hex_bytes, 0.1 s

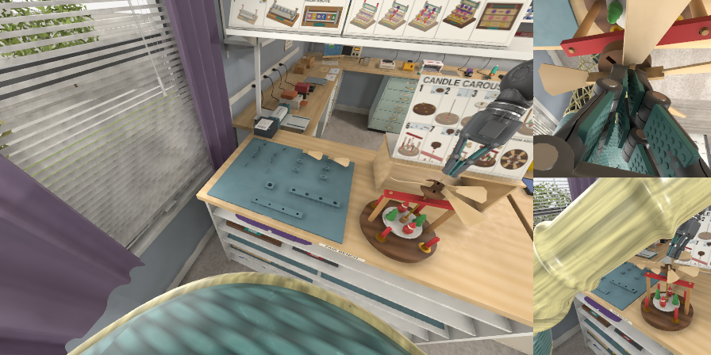R 505 353 369, -35 88 -32, 70 2 -71, 4. Camera 661, 0 72 69, 100 0 0

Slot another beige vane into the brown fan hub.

80980080F800800800FFE
